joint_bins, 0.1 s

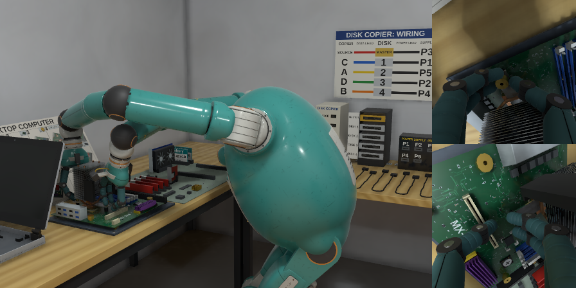R joints 127 -12 -82 42 -103 96 -63, 474 216 48, 31 -26 -91, 73 -55 41, 16, tips 0 -18 145, 12 11 144, -12 19 145. L joints 127 46 -107 67 -66 80 -96, 607 160 52, -8 10 -99, -74 -68 -1, 11, tips 0 16 144, 12 -9 144, -12 -17 147. Torso joints 384. Base. Camera -86 1540 500, 17 -97 -19, -98 -18 -1

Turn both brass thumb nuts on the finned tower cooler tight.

128 128 128 128 128 128 128 75 128 128 128 128 129 128 128 128 129 128 128 128 128 128 128 128 44 128 127 128 128 126 128 128 128 128 128 128 128 128
